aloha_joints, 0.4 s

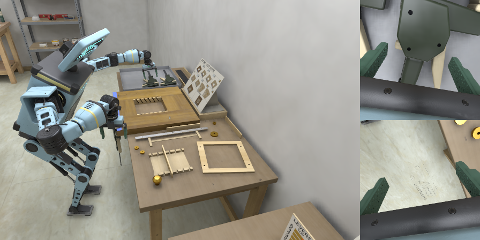R joints 123 67 -82 125 97 -98 -31, 412 -305 938, 0 0 -100, 100 -1 0, 110. L joints 114 65 -78 41 90 -84 -101, 537 691 875, 16 -4 -99, -96 -25 -15, 100. Torso joints 358. Base. Camera 709 -1332 1712, 5 84 -54, 100 -3 4
[1.982, 1.140, -1.359, 0.708, 1.571, -1.468, -1.761, 0.90, 2.148, 1.176, -1.429, 2.185, 1.691, -1.710, -0.544, 1.00, 0.358, 0.000, 0.000, 0.000]

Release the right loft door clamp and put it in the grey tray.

[2.052, 1.132, -1.344, 0.694, 1.528, -1.541, -1.762, 0.91, 2.148, 1.176, -1.429, 2.185, 1.691, -1.710, -0.544, 1.00, 0.358, 0.000, 0.000, 0.000]
